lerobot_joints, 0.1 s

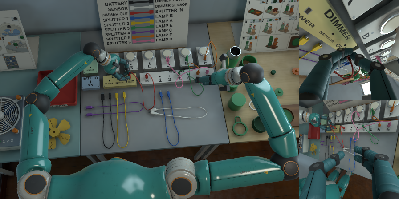R joints 151 121 -105 112 -56 77 -72, 437 -361 284, 34 47 -81, 17 -88 -44, 21, tips 0 -19 146, 12 18 147, -12 19 147. L joints 102 32 -64 62 -76 69 10, 601 -67 69, -7 -55 -83, 83 -50 26, 0, tips 0 10 144, 12 1 143, -12 -11 147. Torso joints 392. Base. Camera -19 -120 1270, 37 -3 -93, -8 -100 0
{"right_j1.pos": 151.4, "right_j2.pos": 121.1, "right_j3.pos": -105.4, "right_j4.pos": 112.1, "right_j5.pos": -55.7, "right_j6.pos": 76.8, "right_j7.pos": -72.4, "right_grip.pos": 17, "right_thumb_x.pos": 0.0, "right_thumb_y.pos": -19.4, "right_thumb_z.pos": 145.5, "right_index_x.pos": 11.5, "right_index_y.pos": 18.3, "right_index_z.pos": 146.7, "right_middle_x.pos": -11.5, "right_middle_y.pos": 18.9, "right_middle_z.pos": 146.7, "left_j1.pos": 101.8, "left_j2.pos": 32.5, "left_j3.pos": -64.1, "left_j4.pos": 61.8, "left_j5.pos": -76.0, "left_j6.pos": 69.3, "left_j7.pos": 10.2, "left_grip.pos": 0, "left_thumb_x.pos": 0.0, "left_thumb_y.pos": 9.5, "left_thumb_z.pos": 144.4, "left_index_x.pos": 11.5, "left_index_y.pos": 0.8, "left_index_z.pos": 143.3, "left_middle_x.pos": -11.5, "left_middle_y.pos": -11.4, "left_middle_z.pos": 147.2, "t1.pos": 392.5, "forward.pos": 0.0, "left.pos": 0.0, "turn_left.pos": 0.0}

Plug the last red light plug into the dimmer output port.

{"right_j1.pos": 151.4, "right_j2.pos": 121.1, "right_j3.pos": -105.4, "right_j4.pos": 112.1, "right_j5.pos": -55.7, "right_j6.pos": 76.8, "right_j7.pos": -72.4, "right_grip.pos": 17, "right_thumb_x.pos": 0.0, "right_thumb_y.pos": -19.6, "right_thumb_z.pos": 145.6, "right_index_x.pos": 11.5, "right_index_y.pos": 18.3, "right_index_z.pos": 146.9, "right_middle_x.pos": -11.5, "right_middle_y.pos": 19.5, "right_middle_z.pos": 147.0, "left_j1.pos": 100.4, "left_j2.pos": 35.5, "left_j3.pos": -64.8, "left_j4.pos": 69.1, "left_j5.pos": -79.9, "left_j6.pos": 64.0, "left_j7.pos": 12.5, "left_grip.pos": 0, "left_thumb_x.pos": 0.0, "left_thumb_y.pos": 1.4, "left_thumb_z.pos": 140.6, "left_index_x.pos": 11.5, "left_index_y.pos": 2.9, "left_index_z.pos": 142.3, "left_middle_x.pos": -11.5, "left_middle_y.pos": 2.0, "left_middle_z.pos": 141.4, "t1.pos": 392.5, "forward.pos": 0.0, "left.pos": -0.1, "turn_left.pos": 0.0}
